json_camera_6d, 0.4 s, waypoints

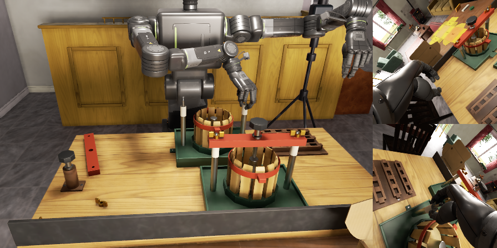R 236 -77 1167, 0 90 44, 63 34 -70, 15, tips 15 32 124, 24 61 125, 6 62 125, -11 43 56, -22 42 51. L 547 -177 995, -1 89 46, 19 -45 87, 19, tips 15 -29 125, 24 -64 126, 7 -64 126, -10 -40 66, -21 -39 60. Base. Camera 674, 0 -89 -46
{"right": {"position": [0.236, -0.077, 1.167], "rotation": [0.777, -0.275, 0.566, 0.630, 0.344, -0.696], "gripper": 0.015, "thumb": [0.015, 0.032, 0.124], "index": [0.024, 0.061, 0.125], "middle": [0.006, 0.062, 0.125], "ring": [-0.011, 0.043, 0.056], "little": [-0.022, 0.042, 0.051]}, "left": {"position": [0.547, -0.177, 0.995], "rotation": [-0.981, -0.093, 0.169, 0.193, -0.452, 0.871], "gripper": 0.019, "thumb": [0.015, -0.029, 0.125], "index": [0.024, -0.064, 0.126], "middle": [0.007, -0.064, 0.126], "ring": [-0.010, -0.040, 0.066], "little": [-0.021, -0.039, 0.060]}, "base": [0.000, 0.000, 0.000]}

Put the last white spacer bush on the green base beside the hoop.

{"right": {"position": [0.236, -0.077, 1.167], "rotation": [0.777, -0.275, 0.567, 0.630, 0.344, -0.696], "gripper": 0.019, "thumb": [0.015, 0.029, 0.124], "index": [0.024, 0.064, 0.126], "middle": [0.006, 0.064, 0.125], "ring": [-0.010, 0.043, 0.056], "little": [-0.022, 0.042, 0.051]}, "left": {"position": [0.547, -0.177, 0.995], "rotation": [-0.981, -0.093, 0.169, 0.193, -0.452, 0.871], "gripper": 0.019, "thumb": [0.015, -0.029, 0.125], "index": [0.024, -0.064, 0.126], "middle": [0.007, -0.064, 0.126], "ring": [-0.010, -0.040, 0.066], "little": [-0.021, -0.039, 0.060]}, "base": [0.000, 0.000, 0.000]}
